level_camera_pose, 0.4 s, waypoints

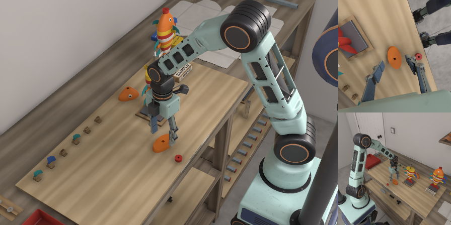R -23 1054 969, 0 100 0, 73 0 -68, 73. Base. Camera 1121, 0 70 71, 100 0 0
R494763492500600500573500432073 B500500500

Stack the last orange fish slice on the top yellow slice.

R494771492500600500573500432073
